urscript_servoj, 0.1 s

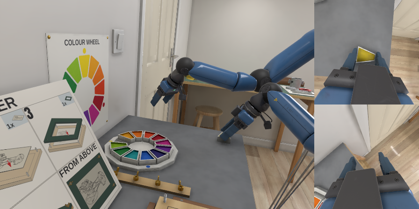R joints -30 39 64 -25 -78 45, 699 40 879, 55 -15 -82, -26 -97 0, 70. L joints -44 -18 129 -28 -90 50, 372 83 829, 56 12 -82, 21 -98 0, 55. Torso joints 624. Base. Camera 210 924 1182, 47 -83 -30, -86 -51 7
servoj([-0.5277, 0.6791, 1.1155, -0.4316, -1.3622, 0.7883]) # right
rq_move(65) # right
servoj([-0.7594, -0.3168, 2.2592, -0.4911, -1.5713, 0.8731]) # left
rq_move(106) # left
set_torso([0.624])
set_base([0.000, 0.000, 0.0000])

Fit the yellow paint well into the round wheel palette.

servoj([-0.7574, -0.3077, 2.2887, -0.4910, -1.6042, 0.8533]) # left
rq_move(135) # left
set_base([0.000, 0.000, -0.0004])
